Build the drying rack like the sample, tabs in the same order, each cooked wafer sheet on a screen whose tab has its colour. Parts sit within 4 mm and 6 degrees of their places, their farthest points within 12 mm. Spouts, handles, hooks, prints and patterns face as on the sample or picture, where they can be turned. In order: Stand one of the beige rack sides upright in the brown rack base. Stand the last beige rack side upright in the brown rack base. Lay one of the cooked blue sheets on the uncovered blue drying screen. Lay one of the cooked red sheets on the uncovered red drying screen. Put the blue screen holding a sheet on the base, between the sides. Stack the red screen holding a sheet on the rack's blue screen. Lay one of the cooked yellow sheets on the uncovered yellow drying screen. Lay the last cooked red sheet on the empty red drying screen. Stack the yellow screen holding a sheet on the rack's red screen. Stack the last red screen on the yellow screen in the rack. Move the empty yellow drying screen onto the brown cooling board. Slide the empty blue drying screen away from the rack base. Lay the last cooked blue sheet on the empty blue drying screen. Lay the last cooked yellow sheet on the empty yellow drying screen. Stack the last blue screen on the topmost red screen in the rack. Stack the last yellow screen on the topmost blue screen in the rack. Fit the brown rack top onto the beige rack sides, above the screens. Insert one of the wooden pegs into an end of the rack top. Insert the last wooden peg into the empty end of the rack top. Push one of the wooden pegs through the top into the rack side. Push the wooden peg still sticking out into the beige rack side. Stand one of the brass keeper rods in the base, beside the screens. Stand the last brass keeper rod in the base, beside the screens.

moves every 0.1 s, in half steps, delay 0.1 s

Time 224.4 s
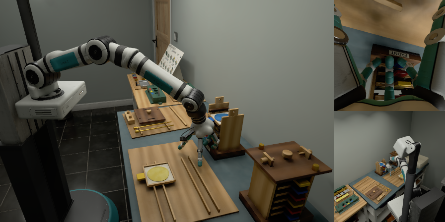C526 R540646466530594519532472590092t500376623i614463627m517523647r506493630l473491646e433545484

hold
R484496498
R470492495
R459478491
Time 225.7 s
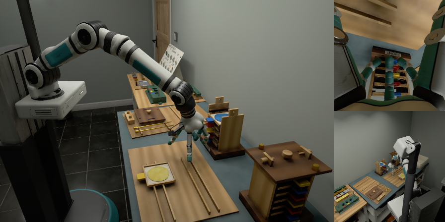C526 R529638463530593519532471590092t500376623i614463627m517523647r506493630l473491646e425531484

R498480499e503486499
R498468499e501474498
R497460501e500464500
R497450501e500456500
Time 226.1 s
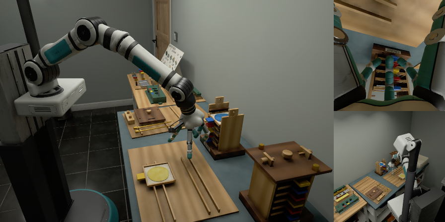C526 R529634463530593519532471590092t500376623i614463627m517523647r506493630l473491646e425527484

R497444501e500454500
R498446499e500456500
R498452499e500458500
R498456499e501460498
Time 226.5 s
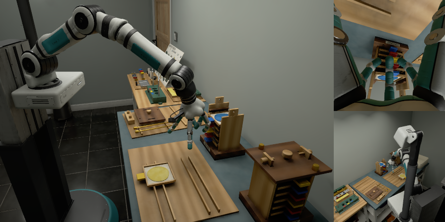C526 R529622463530593519532471590092t500376623i614463627m517523647r506493630l473491646e425517484

R497456501e501460498
R497456501e500460500
R497456501e500460500
R498456499e503462499
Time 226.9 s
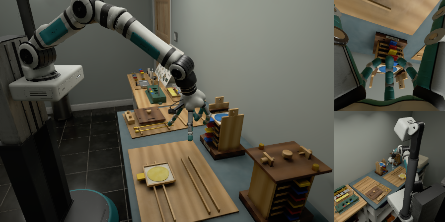C526 R529614463530593519532471590092t500376623i614463627m517523647r506493630l473491646e425508484

R498456499e503462499
R498456499e501462498
R497458501e501462498
R497458501e501462498
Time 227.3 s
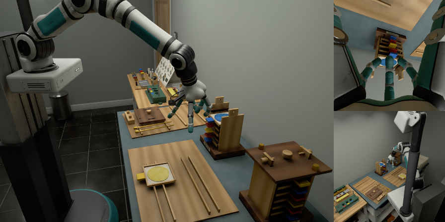C526 R529603463530593519532471590092t500376623i614463627m517523647r506493630l473491646e425499484

R496458500e503462499
R496462499e503464499
R498470499e505468498
R498482499
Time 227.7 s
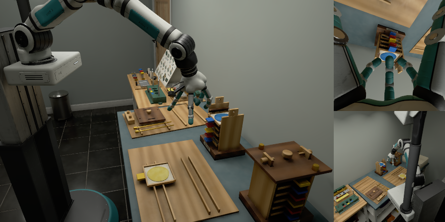C526 R529595463530593519532471590092t500376623i614463627m517523647r506493630l473491646e425490484

hold
hold
hold
R497496501
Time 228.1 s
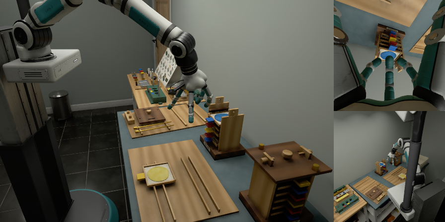C526 R529594463530593519532471590092t500376623i614463627m517523647r506493630l473491646e425488484

hold
R493504495500502500500
R483516483500504500500
R469532464499506502500
R454550448498510506500
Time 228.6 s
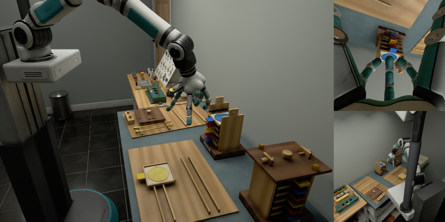C526 R527596462530593518533472590092t500376623i614463627m517523647r506493630l473491646e425488483

R440564438495512507500
R431570435495514507500
R424572436495514507500
R419572439497514507500
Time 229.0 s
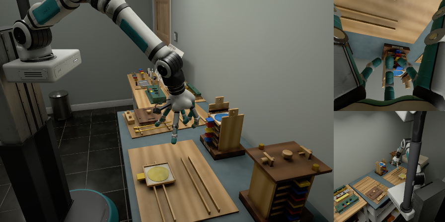C526 R516609449528595514542475587092t500376623i614463627m517523647r506493630l473491646e424490477

R415570442497514507500
R411568447495514507500
R407568451495514509500
R403566456496514509500
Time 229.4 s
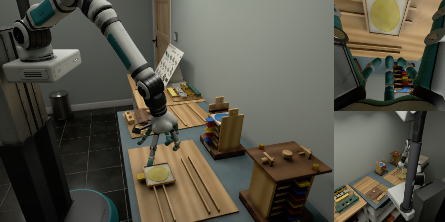C526 R496627434523597508553480583092t500376623i614463627m517523647r506493630l473491646e421493469

R405562463497512507500
R406558470497512507500
R419548477497510507500
R439534485498508506500
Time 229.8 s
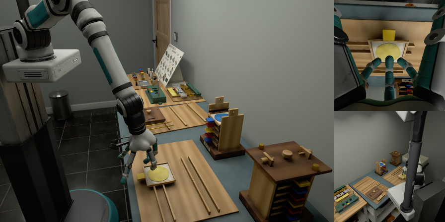C526 R476641426518598505561485577092t500376623i614463627m517523647r506493630l473491646e418496462

R462520494
R482506497499502502500
hold
R499498502
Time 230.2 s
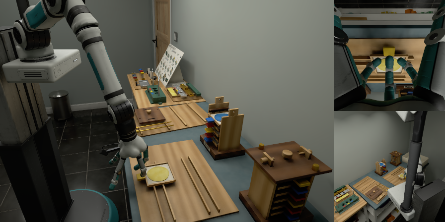C526 R469644424516599504564487576092t500376623i614463627m517523647r506493630l473491646e416497459

hold
R499506502
R499522502
R499534502
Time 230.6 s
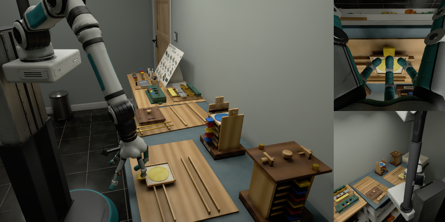C526 R469646424516599504564487576092t500376623i614463627m517523647r506493630l473491646e416498458

R499530502
R497520501
hold
R497500501
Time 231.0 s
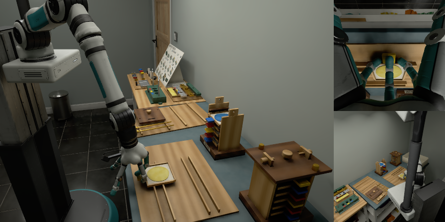C526 R469652424516599504564487576092t500376623i614463627m517523647r506493630l473491646e418503457

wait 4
R501496503
hold
hold
hold
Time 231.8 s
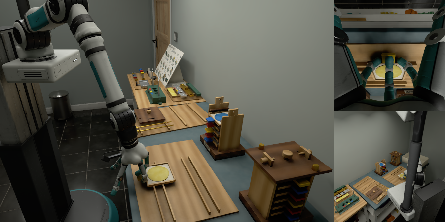C526 R469652425516599504564487576092t500376623i614463627m517523647r506493630l473491646e418503457

Rm495494501r498502504l507503501
Rm492491497l511504497
Rm492490496l512504496
Rm491488493l514505494
Rm489488492l514506492
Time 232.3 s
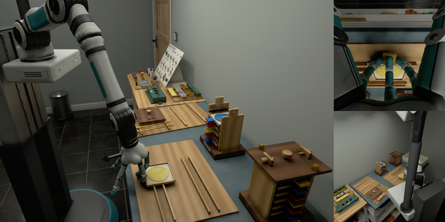C526 R469652425516599504564487576087t500376623i614463627m514518647r504494633l478492647e418503457

hold
hold
Rl512508493
R497498501
